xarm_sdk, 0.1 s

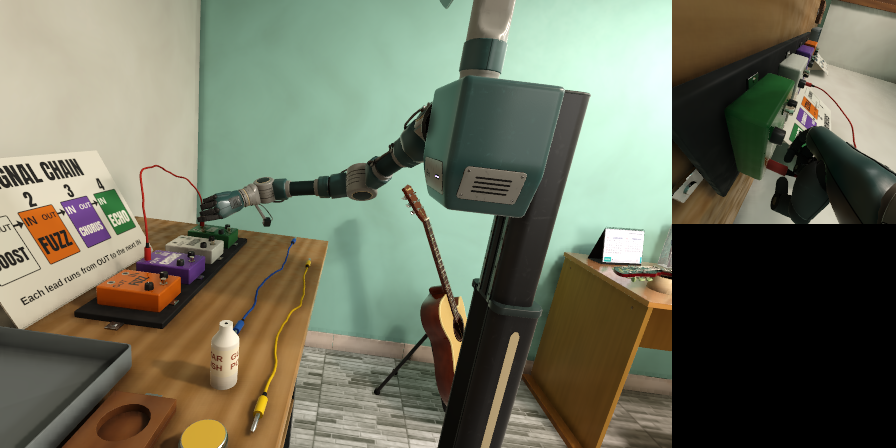R 698 -372 79, 91 -6 -41, 7 100 0, 11, tips 16 29 106, 17 66 108, 6 43 70, -10 41 61, -22 39 56. Base. Camera 290 716 399, -1 -97 -26, -99 -2 12
arm.set_servo_cartesian([698.4, -372.1, 78.6, 180.0, 65.9, 176.2])
arm.set_gripper_position(96)
arm.move_thumb(16.4, 28.7, 106.2)
arm.move_index(17.5, 66.0, 108.1)
arm.move_middle(6.3, 43.1, 70.2)
arm.move_ring(-9.6, 40.7, 61.2)
arm.move_little(-21.7, 39.0, 55.6)
base.move(0.0, 0.0, 0.0)

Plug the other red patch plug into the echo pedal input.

arm.set_servo_cartesian([698.7, -372.1, 84.9, 180.3, 65.9, 176.5])
arm.move_thumb(16.5, 28.7, 106.3)
arm.move_index(17.8, 65.6, 107.9)
arm.move_middle(6.3, 43.1, 73.3)
arm.move_ring(-9.7, 41.7, 63.7)
arm.move_little(-21.6, 39.0, 56.5)
base.move(0.0, 0.1, 0.0)
